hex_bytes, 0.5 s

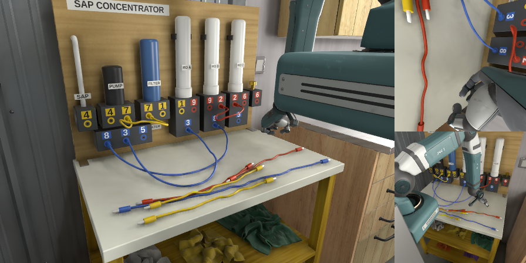R 313 321 942, 56 71 44, -80 30 53, 8, tips 18 30 107, 18 64 108, 7 44 74. Camera 404, 0 32 95, 100 -1 0

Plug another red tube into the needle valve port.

701646A848AB9B2C3DEA2800800800800800800800800800
